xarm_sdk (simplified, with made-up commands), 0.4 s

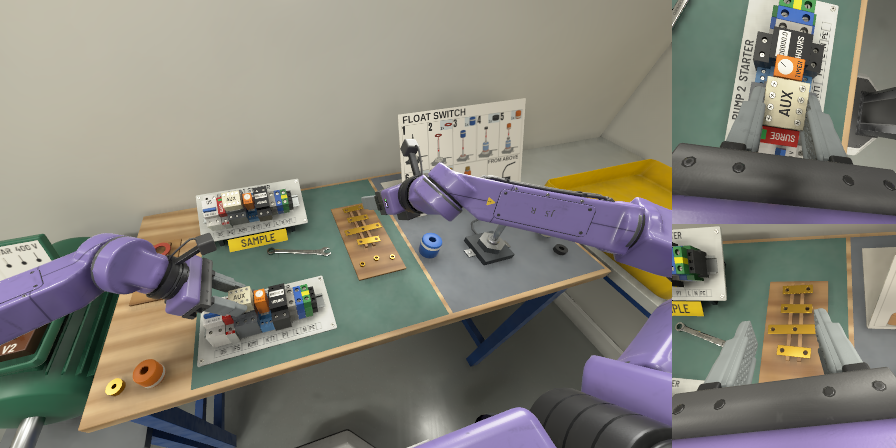R 552 -248 180, 75 15 -64, 20 -98 0, 58. L 429 94 101, 1 -58 -81, -100 0 -1, 37. Base. Camera 124 -23 585, 67 -19 -72, -27 -96 0
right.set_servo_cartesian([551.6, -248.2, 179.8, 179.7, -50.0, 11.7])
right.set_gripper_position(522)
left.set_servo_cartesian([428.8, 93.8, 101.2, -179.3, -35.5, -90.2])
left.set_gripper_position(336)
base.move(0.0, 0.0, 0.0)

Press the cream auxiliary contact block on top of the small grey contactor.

right.set_servo_cartesian([554.1, -247.9, 178.4, 179.7, -49.8, 11.7])
left.set_servo_cartesian([428.7, 92.7, 98.2, -179.8, -34.8, -89.9])
left.set_gripper_position(245)
